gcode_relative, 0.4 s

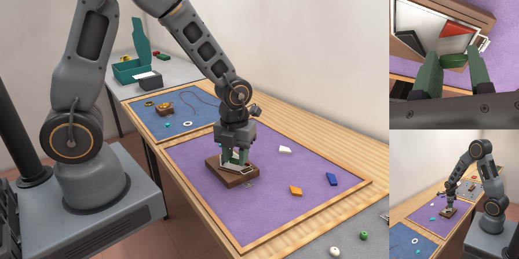R 400 -104 66, 0 0 -100, 42 -91 0, 33. Base. Camera 21 -557 477, 44 76 -47, 83 -55 -11

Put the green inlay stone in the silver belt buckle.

G91 G1 X0.2 Y-1.3 Z-2.6 A0.1 B0.1 C0.8 S28.0
